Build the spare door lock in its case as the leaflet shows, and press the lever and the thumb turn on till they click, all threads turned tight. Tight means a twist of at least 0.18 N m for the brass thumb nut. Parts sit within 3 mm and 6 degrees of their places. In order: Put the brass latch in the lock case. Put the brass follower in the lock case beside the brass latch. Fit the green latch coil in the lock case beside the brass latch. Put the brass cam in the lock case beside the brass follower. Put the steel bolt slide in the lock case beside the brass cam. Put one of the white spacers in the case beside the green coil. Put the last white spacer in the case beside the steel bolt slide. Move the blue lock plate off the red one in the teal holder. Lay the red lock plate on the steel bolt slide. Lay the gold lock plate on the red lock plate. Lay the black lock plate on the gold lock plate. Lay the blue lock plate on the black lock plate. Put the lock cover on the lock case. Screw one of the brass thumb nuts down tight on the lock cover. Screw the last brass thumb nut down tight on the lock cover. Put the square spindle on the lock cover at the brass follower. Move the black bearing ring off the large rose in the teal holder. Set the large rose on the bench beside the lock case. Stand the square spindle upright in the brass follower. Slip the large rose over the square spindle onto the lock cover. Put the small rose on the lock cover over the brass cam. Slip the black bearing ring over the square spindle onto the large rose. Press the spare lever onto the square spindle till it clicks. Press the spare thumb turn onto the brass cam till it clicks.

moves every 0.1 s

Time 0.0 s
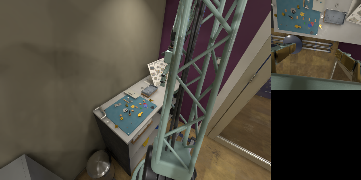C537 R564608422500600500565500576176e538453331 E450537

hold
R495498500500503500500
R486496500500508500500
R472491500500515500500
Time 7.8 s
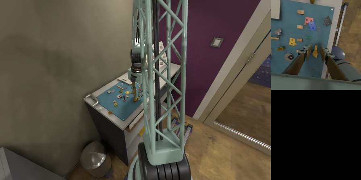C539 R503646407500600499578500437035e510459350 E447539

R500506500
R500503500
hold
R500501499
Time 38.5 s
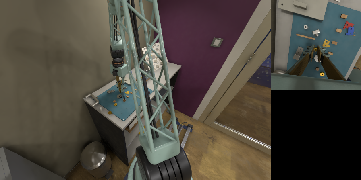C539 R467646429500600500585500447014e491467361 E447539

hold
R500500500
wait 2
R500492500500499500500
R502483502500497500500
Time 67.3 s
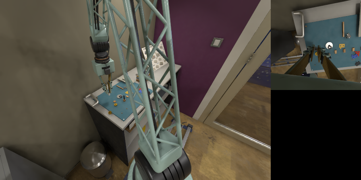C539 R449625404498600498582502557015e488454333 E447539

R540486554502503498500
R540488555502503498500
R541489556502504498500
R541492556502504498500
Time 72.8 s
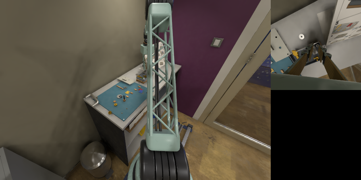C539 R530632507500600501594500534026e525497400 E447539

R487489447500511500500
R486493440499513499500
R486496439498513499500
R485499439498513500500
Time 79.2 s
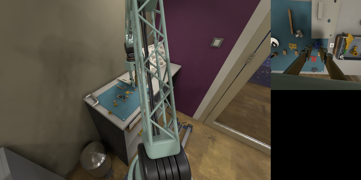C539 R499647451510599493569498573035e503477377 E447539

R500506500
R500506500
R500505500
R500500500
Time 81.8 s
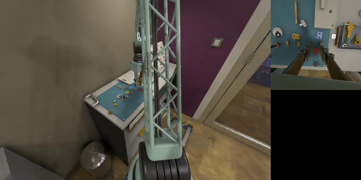C539 R507642442500600500568500573042e513468366 E447539

hold
hold
hold
R504501496
R508503492
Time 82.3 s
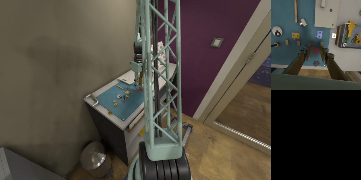C539 R508643440500600500568500573042e513467366 E447539

R509504491
R507506493500501500500
R504509496
R502511499
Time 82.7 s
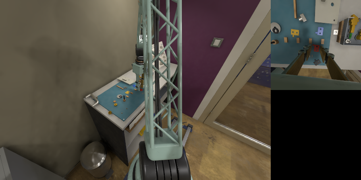C539 R511646438500600500569500573042e515467366 E447539

R501510500
R500507500
R500504500
R500502500
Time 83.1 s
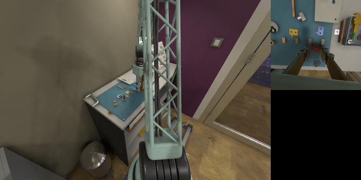C539 R511649438500600500569500573042e514469368 E447539

hold
hold
R500501500500500500490
hold
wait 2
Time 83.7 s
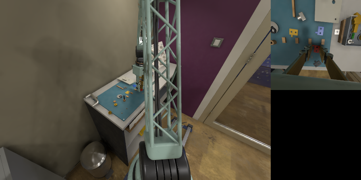C539 R511649438500600500569500573035e515469368 E447539

R500501500500500500494
hold
hold
hold
R500491500500501500500
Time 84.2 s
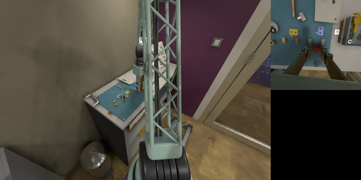C539 R511649438500600500569500573035e515469368 E447539

R500482501500503500500
R502475506500514500500
R505477514500527500500
R507479521499534500500
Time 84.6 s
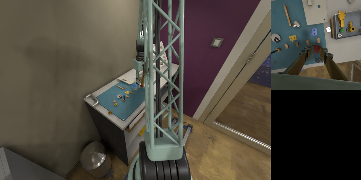C539 R512640441500600501583500556035e515466363 E447539

R508484525500535500500
R509488527500536500500
R510490527501536500500
R510492528501536500500
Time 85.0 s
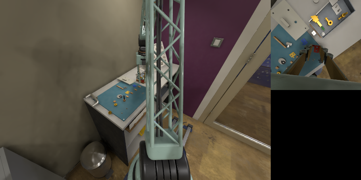C539 R516633452500600499600500504035e518468366 E447539

R509494528501536500500
R509495528501537499500
R509495527501537499500
R509496526501536500500
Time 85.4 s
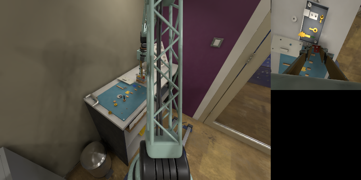C539 R521630465500600499583500445035e520472373 E447539

R510497527501536500500
R510497527501536500500
R510499527501536499500
R509499527501536499500
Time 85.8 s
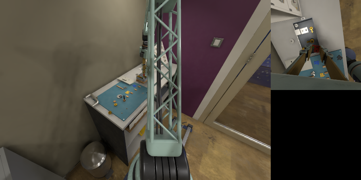C539 R525629477500600499542499409035e522478380 E447539

R509500528501537500500
R510500528501536500500
R510501529502536500500
R510503530502536499500
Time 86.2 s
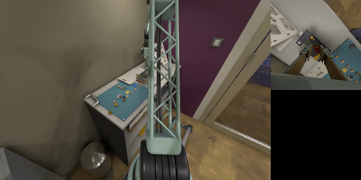C539 R529629490499600499487499401035e525485388 E447539

R510505529501536499500
R509507527501533499500
R508510523502529500500
R505512514502520500500
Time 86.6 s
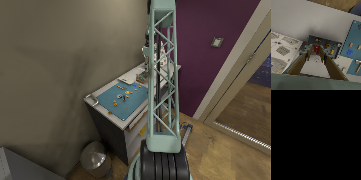C539 R533633500500600499443499418035e527493396 E447539

R502512506502510500500
R500509501
R500505500
R500502500500500500500
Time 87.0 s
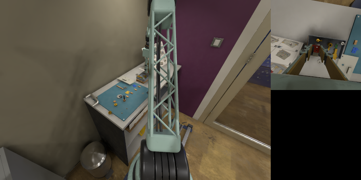C539 R534636501500600500439500421035e527495398 E447539

hold
hold
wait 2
R500501500
R501502499500499500500
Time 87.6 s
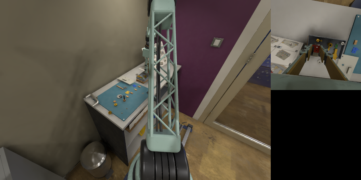C539 R534637501500600500439500421035e527495398 E447539

R501504499
R500505499
R500506500
R500506500
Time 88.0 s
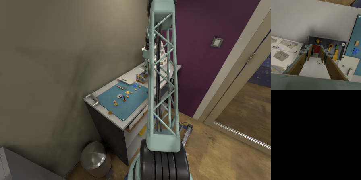C539 R534639501500600500440500420035e527496398 E447539

R500505500
R500505500
R500505501
R500506501
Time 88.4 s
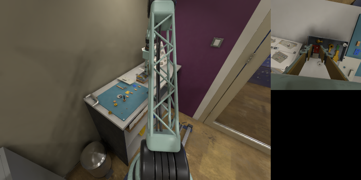C539 R534641501500600500440500420035e527497399 E447539

R500505500
hold
R500500500501500500500
hold
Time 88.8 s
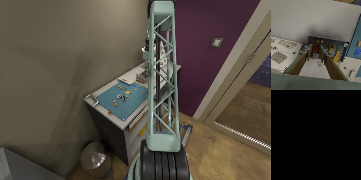C539 R534642501500600501440500420035e527497400 E447539

hold
R500500500500500500511
R500499500
R500492500
R499483500
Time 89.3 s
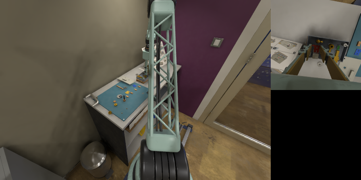C539 R534641501500600501440500420046e527496399 E447539

R498478497500497500500
R495479492500494500500
R487482480499488500500
R477485467499482500500
